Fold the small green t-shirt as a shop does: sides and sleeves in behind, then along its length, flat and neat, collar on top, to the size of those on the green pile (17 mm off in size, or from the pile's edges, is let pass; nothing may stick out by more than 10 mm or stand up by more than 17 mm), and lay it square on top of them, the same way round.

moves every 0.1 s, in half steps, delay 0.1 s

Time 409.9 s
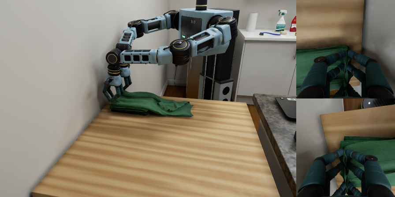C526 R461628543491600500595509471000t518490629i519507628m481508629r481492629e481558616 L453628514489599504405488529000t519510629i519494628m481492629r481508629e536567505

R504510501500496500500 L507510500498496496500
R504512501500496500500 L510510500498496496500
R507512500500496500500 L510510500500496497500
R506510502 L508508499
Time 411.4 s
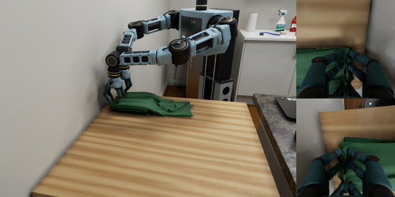C526 R461631543491600500596509474018t518483631i519516631m481516631r481484631e481559616 L453631514492600504404491526017t519517631i519484630m481484631r481516630e534567509

R495498504t500499500m500502500r500498500 L498496503
hold
R499498502 L500496503
R499498502 L502498501
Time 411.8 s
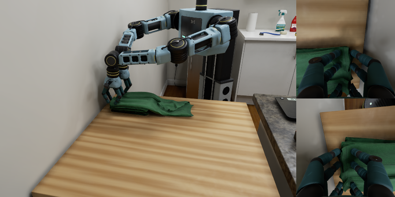C526 R460631543491600500596509474023t518481631i519519631m481519631r481481631e481559616 L452631514492600503404491526022t519519631i519481631m481480631r481519631e534567510

L502498501
R499498502502498504500 L502498501500500503500
R499496502502498507500 L500496503501498506500
R498496503503498510500 L500496503503498510500
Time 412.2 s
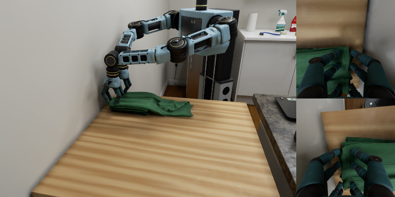C526 R459630543491600500596509474023t518481631i519519631m481519631r481481631e481559616 L452631514492600504404491526022t519519631i519481631m481480631r481519631e533566511

R498496503503498510500 L499496502503498510500
R496496502502500511500 L499496502503498510500
R496496502502500511500 L499496502503500510500
R496498502502498511500 L498496503503500510500
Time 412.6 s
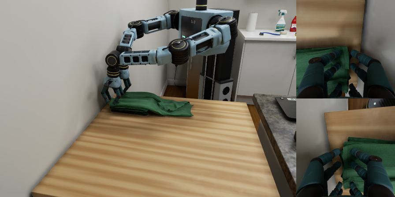C526 R458630543485599502596515475023t518481631i519519631m481519631r481481631e481558616 L451630514486599505404485525022t519519631i519481631m481480631r481519631e535568507

R495498504503498510500 L496496502503498512500
R495498504503498510500 L495496504503498510500
R495496504503500510500 L495496504503498510500
R493496502503498510500 L495496504503498510500
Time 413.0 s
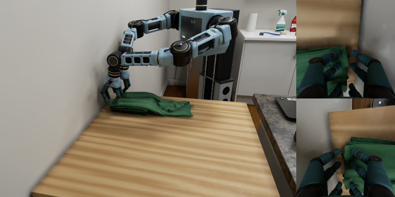C526 R457630544479598503595521476023t518481631i519519631m481519631r481481631e481557615 L450630514481598506405480524022t519519631i519481631m481480631r481519631e537569504

R492496504503498510500 L495496504503498510500
R495494504 L496494502
R498488503499500502500 L498488503500500503500
R498484503500500497500 L499484502500500497500
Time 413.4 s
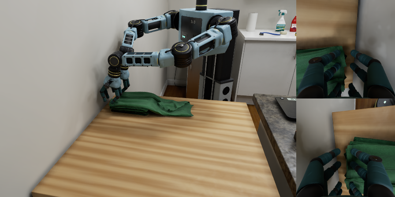C526 R456629544475597504594525477023t518481631i519519631m481519631r481481631e481557615 L448629515476597507406475523022t519519631i519481631m481480631r481519631e538570503

R498480503498500496500 L500480503
R499476502499500494500 L500476503498500496500
R502474501 L503474502498500496500
R507472500499500494500 L507472500499500494500
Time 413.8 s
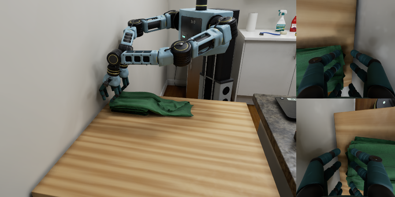C526 R455626544477597504595523477023t518481631i519519631m481519631r481481631e480555616 L448626515478597507405477523022t519519631i519481631m481480631r481519631e536568504

R513470500 L514470498499500494500
R521468498499500494500 L522466497499500494500
R529464494499500494500 L531462496498500496500
R538460493499500494500 L539460494499500494500
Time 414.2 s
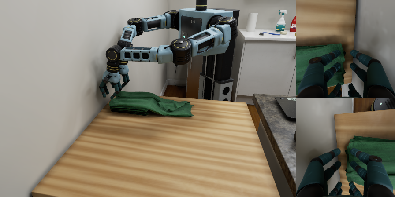C526 R457622544480598503595520477023t518481631i519519631m481519631r481481631e480553617 L450622515481598506405480523022t519519631i519481631m481480631r481519631e537566502

R542460491498500496500 L542460491499500494500
R532470494 L533472492
R518484499500500497500 L521484496
L510494500
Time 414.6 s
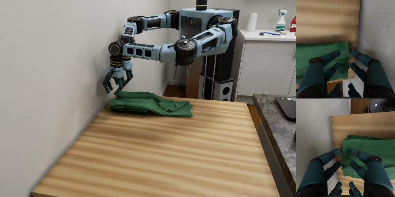C526 R463616542482598502596518477023t518481631i519519631m481519631r481481631e480551617 L455616513483598506404482523022t519519631i519481631m481480631r481519631e540565496

hold
hold
hold
hold
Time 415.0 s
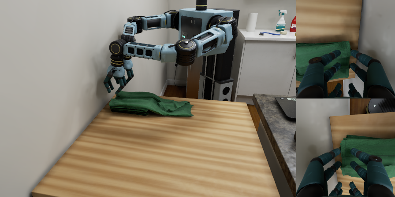C526 R463616542483598503596517477023t518481631i519519631m481519631r481481631e480551617 L456616513484598506404483523022t519519631i519481631m481480631r481519631e540565496

hold
R504498501
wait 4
R531500496 L532500497498500499500
R559502492498500499500 L560500490
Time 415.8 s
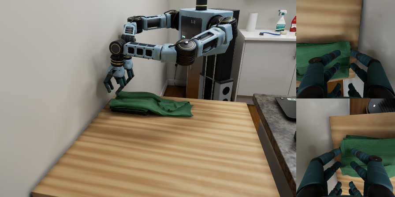C526 R463616542483598502596517477023t518481631i519519631m481519631r481481631e480551617 L456616513484598506404483523022t519519631i519481631m481480631r481519631e541565496

R584504488500498497500 L585502486498500496500
R592504487498498496500 L595504484
R592504487499498494500 L596506485499498494500
R591506488 L594506485
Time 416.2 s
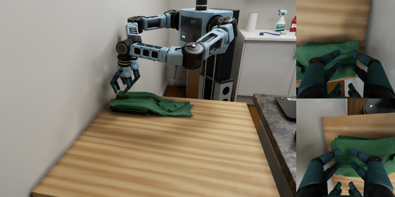C526 R475616540484599502596516477023t518481631i519519631m481519631r481481631e481552615 L468616511484599505404484523022t519519631i519481631m481480631r481519631e551569485

R587508490499498494500 L592508487500498493500e564518458
R589508492t500499500i500501500m500501500r500499500 L591508488t500501500i500499500m500499500r500501500
R588508493499498494500 L590508490499498494500
R586508495 L589508492499498494500
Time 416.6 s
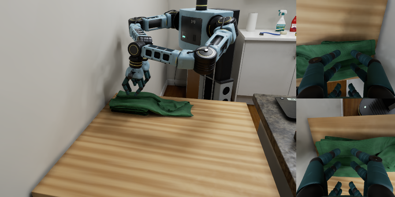C526 R489618538486599501597514478024t518480631i519520631m481520631r481480631e482553611 L482618509487599504403486522023t519520631i519480631m481480631r481520631e562571478

R585510496499498494500 L589510494499498494500
R584510498i500501500 L589510494499498494500t500501500r500501500
R587512498499498494500 L592512497499498494500
R590512500t500499500m500501500r500499500 L596512499499498494500i500499500
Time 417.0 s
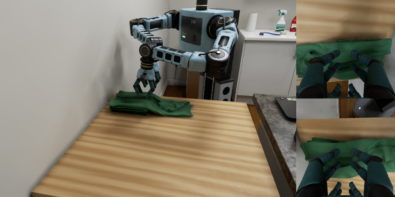C526 R501619537488599501597512479025t518480631i519520631m481520631r481480631e484554609 L494619507488599504403488521024t519520631i519480631m481480631r481520631e570571474

R593514500499500494500e520506467 L597514500500498493500
R593514502498498496500e520510470 L599514502m500499500
R590516503498498496500e522510467 L597516500499498494500
R588516503498498496500i500501500 L594516501499498494500t500501500r500501500
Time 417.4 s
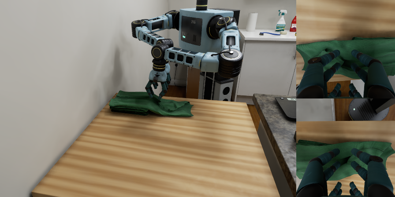C526 R518622537491600500597509480026t518479631i519521631m481521631r481479631e487556603 L512622507491600503403491520026t519521631i519479631m481479631r481521631e586570469

R583518502499498494500 L589518502499498494500
R576518502 L580518500499500494500
R566520502499498494500 L569520502499500494500
R556522502t500499500m500501500r500499500 L559520502499500494500i500499500m500499500
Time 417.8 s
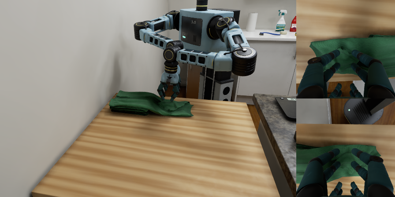C526 R531625536493600500598507481027t518479631i519522632m481521631r481479631e491559598 L525625507493600503402493520027t519522631i519479631m481479631r481522631e597567468

R544522501499498494500 L546522502499498494500
R533524500i500501500 L536522502499498494500t500501500r500501500
R526524499498498496500m500501500r500499500 L527524500499498494500i500499500
R523528500498498496500 L523526502499498494500
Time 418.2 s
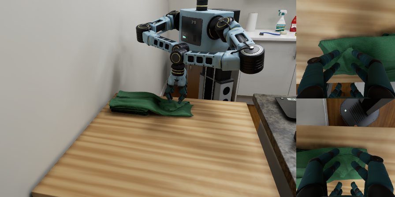C526 R538629536495600500598505481028t518478631i519522632m481522631r481478631e494562595 L533628506496600502402496519028t519522631i519478631m481478631r481522631e601566468

R520530500498498496500 L519530502
R514530501499500494500t500499500m500501500r500499500 L516532502498498496500i500499500m500499500
R512532501498500496500 L513532502498498496500
R509532502498498496500 L510532503498498496500
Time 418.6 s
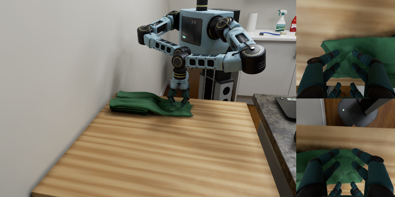C526 R541633536497600499598502482029t518477631i519523632m481523631r481477631e495564595 L536633506498600502402498518029t519523632i519477631m481477631r481523631e602567468

R504524501 L505522504
hold
L500504503
hold
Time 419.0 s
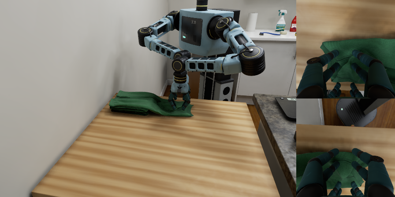C526 R541637535499600498599501483030t518477631i519523632m481523631r481477631e496566595 L537637506500600501401500517030t519523632i519477631m481477631r481523631e602568468

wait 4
L500498503
hold
hold
R500504507t500499500i500501500m500501500r500499500 L498502506t500501500i500499500m500499500r500501500
R498510509501500498500 L498508509
R499516512 L497514510
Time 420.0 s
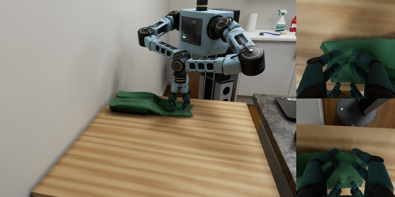C526 R541638536499600498599501483031t518476631i519523632m481523631r481477631e496566595 L536637507500600501401500517030t519523632i519477631m481477631r481523631e601569468

R498520509 L498518509r500501500
R500520507 L500518507
R499518504501502498500 L501516506
R500512503 L500510503498500499500
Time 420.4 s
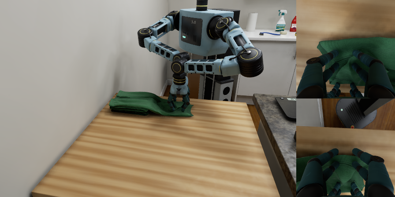C526 R541641537500600499599500483032t518476631i519523632m481524631r481476631e496568596 L536640508500600501401500517031t519524632i519476631m481476632r481524631e600570469

hold
R500502503500500500500
L500500503500500500500
hold
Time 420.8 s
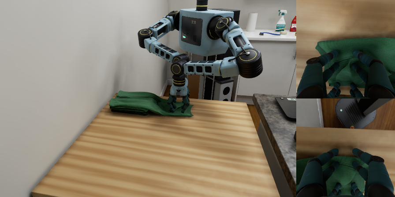C526 R541642537500600499598500483032t518476631i519523632m481524631r481476631e496568596 L536641508500600501401500517031t519524632i519476631m481476632r481524631e600571469

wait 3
R500502503 L500502503
R500504503 L500504503
R502506504 L502506504
R502506501 L503506502
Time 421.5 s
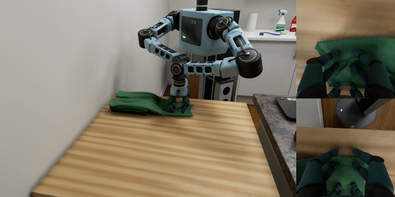C526 R541642537500600499598500482032t518476631i519523632m481524631r481476631e496568596 L536642508500600501401500517031t519524632i519476631m481476632r481524631e600571469

R502506501 L502508501
R500506503 L502508501
L500508503
hold
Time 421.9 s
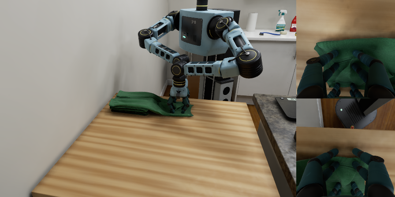C526 R541643537500600499598500483032t518476631i519523632m481524631r481476631e496569596 L536643508500600501401500517031t519524631i519476631m481476631r481523631e600571469

Lt500501499
L500504503
Lr500501501
R500506503 Lm500500499
Lr500502501
Rt500502500i500497499m500499500r500501500 L500506503i500501499m500502499r500500501
R499504502t500505499i500492498m500493499r500506499 Lt500493499i500512497m500513497r500489497
R498504503t500504499i500497499m500496500r500504500 L498504503t500486496i500523492m500523492r500478492
R496504502t500506498i500490497m500490498r500510498 L498504503t500482494i500529488m500529488r500471488
